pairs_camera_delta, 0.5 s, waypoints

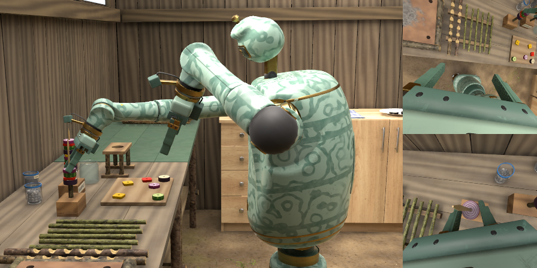R -431 107 1712, -52 85 -2, -32 -18 93, 40. L -75 12 1283, -34 84 43, 15 -40 90, 110. Base. Camera 586, -1 -98 -19

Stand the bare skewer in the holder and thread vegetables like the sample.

R: position x=-1 y=+1 z=+0 grip=+17 | L: position x=+0 y=+0 z=+0 | base forward=+0 left=+0 turn_left=+0.0
